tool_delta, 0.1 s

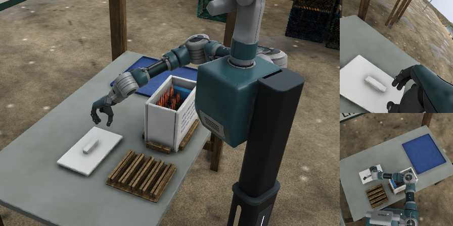R -234 908 1193, 0 100 -4, -91 1 41, 33, tips 15 24 124, 23 72 126, 6 71 125, -10 40 65, -21 39 59. Base. Camera 1063, 2 58 81, 100 -4 0

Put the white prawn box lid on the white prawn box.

R522534538499498501504t500497501i501501500m500502501r500500501l500500501 B500500500
